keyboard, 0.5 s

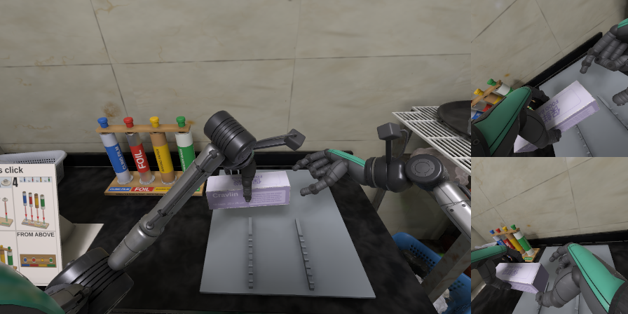R 139 341 408, -84 54 1, 0 0 100, 46, tips 15 5 124, 15 88 125, 7 44 74, -10 41 66, -22 39 60. L 15 362 408, 7 100 0, -1 0 -100, 47, tips 15 -15 124, 21 -78 126, 4 -78 125, -12 -78 121, -28 -77 109. Base. Head 25 30. Camera 1361, -2 56 83, 100 3 0

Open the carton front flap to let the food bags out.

R> a9 f7 w2 L> x15
